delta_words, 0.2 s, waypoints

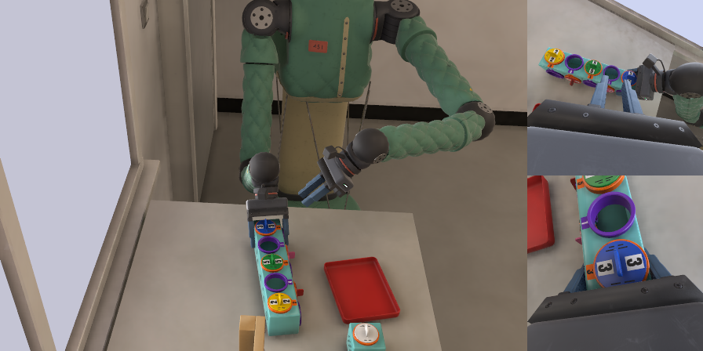R 48 1212 1247, 9 74 -67, -99 0 -13, 81. L 134 1019 1214, -72 67 -16, -21 0 98, 25. Camera 2102, 2 62 79, 100 -3 0

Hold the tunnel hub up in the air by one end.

R up 24 near 1 tipnear 1 close 10 L right 0
